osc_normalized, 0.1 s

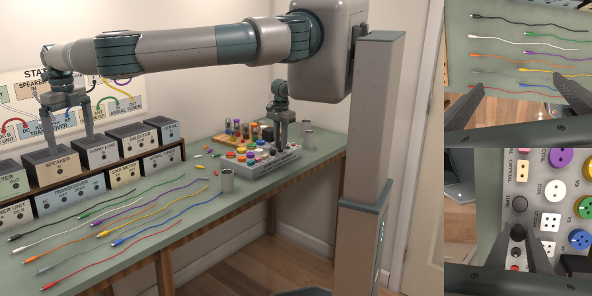R 320 -310 903, 0 0 -100, 94 -33 0, 27. L 653 501 1143, 0 0 -100, 0 -100 0, 128. Base. Camera -340 1255 1577, 49 -79 -37, -86 -51 -3

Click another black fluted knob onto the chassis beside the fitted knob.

[0.000, -0.002, -0.029, 0.000, 0.000, 0.000, 1.00, 0.000, 0.000, 0.000, 0.000, 0.000, 0.000, -1.00, 0.000, 0.000, 0.000]
